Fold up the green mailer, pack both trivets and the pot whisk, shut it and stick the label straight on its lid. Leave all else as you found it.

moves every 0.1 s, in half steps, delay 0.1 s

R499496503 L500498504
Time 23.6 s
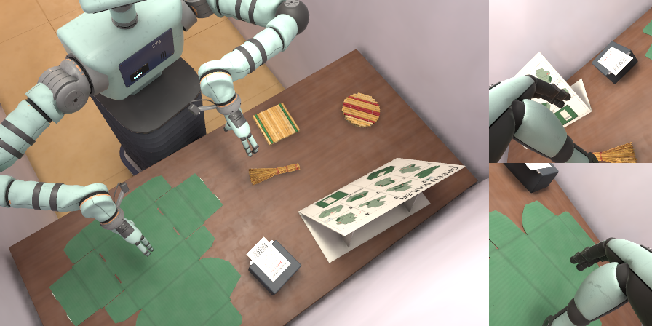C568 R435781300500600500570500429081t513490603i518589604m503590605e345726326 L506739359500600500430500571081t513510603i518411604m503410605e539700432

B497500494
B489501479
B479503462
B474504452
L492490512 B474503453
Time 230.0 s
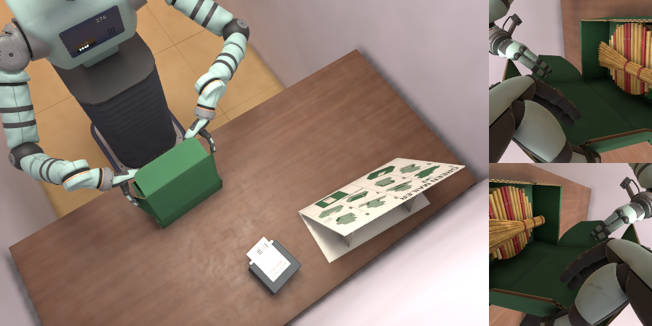C568 R439770330555568451566500575040t512502604i518554605m503554605e345774360 L479770362536568436587500549037t512496604i518446606m504446605e502757467

Ri500495500m500495500 Li500506500m500505500
Ri500495500m500495500 Li500507500m500505500
Ri500495500m500494500 Li500507500m500505500
Ri500494500m500494500 Li500506499m500505499
Rt500503500i500496500m500499500 Lm500505500
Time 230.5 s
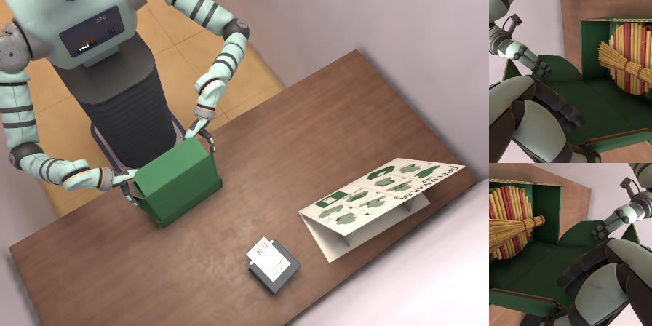C568 R439770330555568451566500575032t512502604i518546606m503546606e345774360 L479770362536568436587500549029t512496604i518456606m504454605e502757467

Rt501511500i499496497m500499498 Lt501489500i500505498m500501499
Rt501522499i499491495m501496497 Lt501478498i499510495m500503497
Rt502531495i499486491m501492495 Lt502468494i498516491m500506495
Rt502528494i499488493 L498496501t503471493i498514492m500506496
R500496504t502527491i499490495m500491497 Lt503475492i499510495m500508498
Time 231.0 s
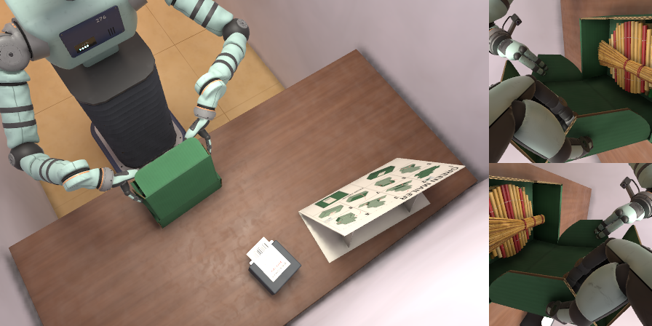C568 R439770330555568451566500575002t514521604i517533599m504539601e345774360 L479770362536568436587500549002t513479603i517468600m504461601e502757468

Ri498488495m500491498 Li498512493m500507499
Ri498486493m500493499 Lt502477491i498514491m501507499
Rt502523492i498486492 Lt502474490m501506499
Rt502526491
Rt502526490
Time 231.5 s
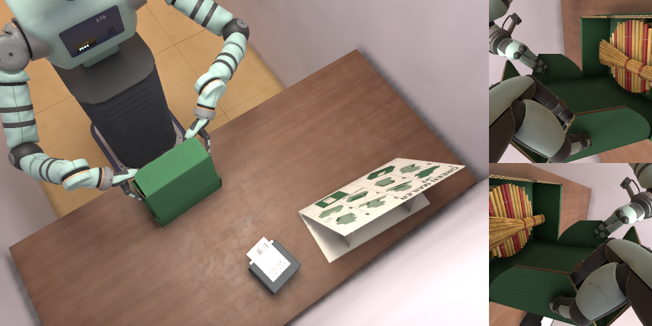C568 R439770330555568451566500575000t514521604i517531601m504532601e345774360 L479770362536568436587500549000t513478603i517468601m504467602e502757467

Rt502527490 Lt503473490
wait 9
Rt502526490i498487491
Lm501505497
hold
hold
R498508518496490495500 L486508508495516498500
R495516532491480488500 L473518515487528494500
R493524537491480487500 L472526522483528494500
R490528534492482486500 L474530523483524496500i497515490
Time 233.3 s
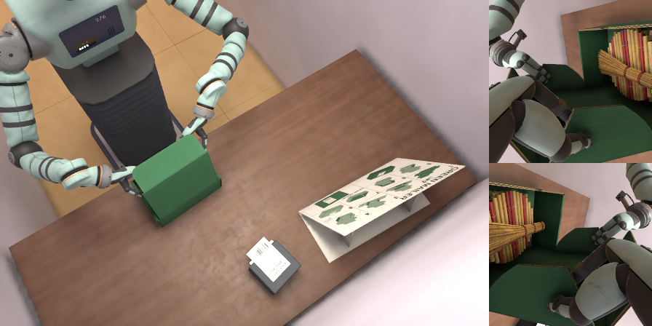C568 R438772334562563453560500580000t514521604i517532601m504531601e343777362 L475772364530562428592500538000t514478604i517467602m504469602e502759470

R484532530492482486500i497485489m500499499 L477534524486520497500
R482534526493484488500 L481536522486516497500
R483536524493486488500 L485538523486514497500t501473490i497517489
R482538520495486487500e486532542 L487540522486514497500e480538531
R482538515495486487500 L491538521487514499500e479536529
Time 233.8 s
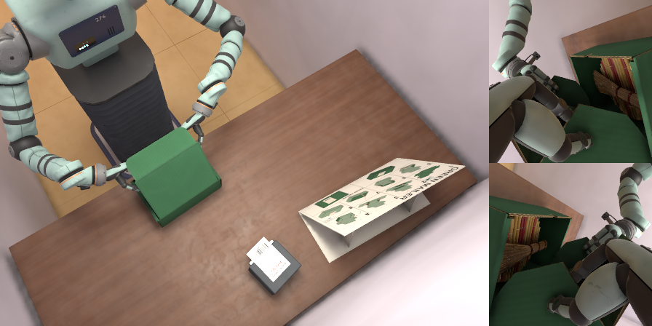C568 R433781341575550458549501587000t514520604i517533602m504531601e336786372 L470781371521550416597499524000t513478604i517465603m504469602e499768480

R485534512496488489500 L494534517489512500500i497518487
R493522509500492494500i497483488 L495520508494508500500
hold
R501502504503496501500 L496500500
R501500504
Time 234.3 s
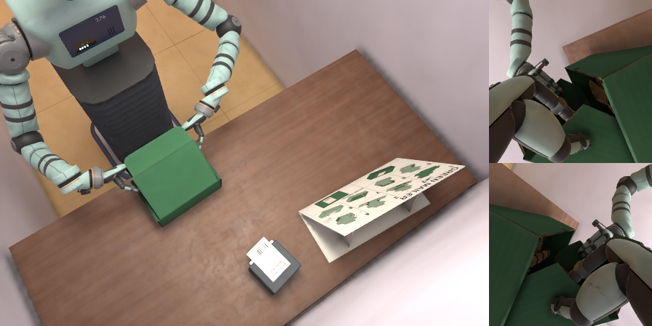C568 R431786343581543461544500590000t512521603i517533602m504532601e334791379 L470787373517544412598500518000t512478604i517465602m504468602e496774486

hold
Rt505526491i497482487
Lt502484496i498512493m501503497
Lt500497500i500502499m500501500
Lt500501500i500499500m500499500
Lt500501499i500499499m500499500
Lt500501499i500498500m500498500
Lt500501499i500497500m500497500
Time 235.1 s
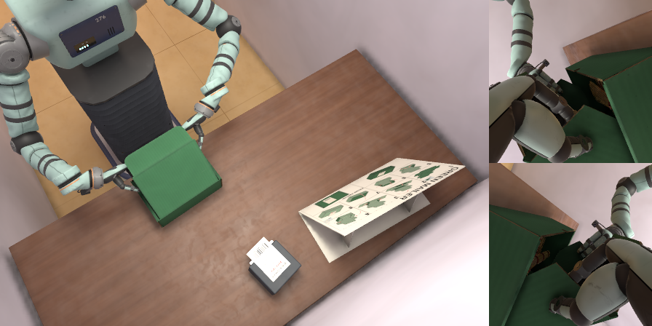C568 R431786343581544461543500590000t512521603i517533602m504532601e333791379 L469787373516544412598500518003t512481604i517464602m504467602e496774486

Ri497481486 Lt500504500i501487502m499487502
Lt501503501i500485502m499484502
Li500486502
Lt501499501m500489501
L497496510i500496501
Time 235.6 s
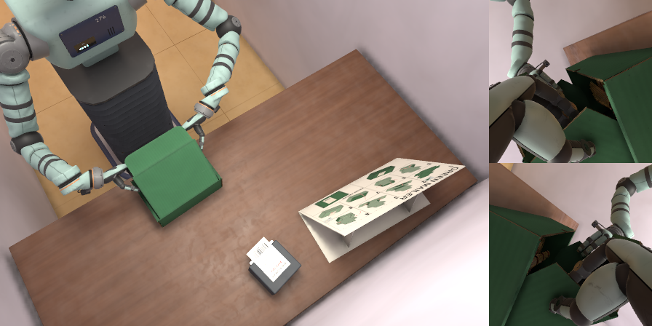C568 R431786343581544461543500590000t512521603i517533602m504532601e334791379 L469787373516544412598500517023t513486604i518449604m503452604e496774486

L493494533t500497501
Rt506525492i496480486 L491490555501500502500t500503500i500493500m500492500
L495486566501498504500t500510500i500488500m500488501
L507480564504486511500t500515500i500484500m500484501
L523470549510462526500t500514500i500485500m500485500e493500554
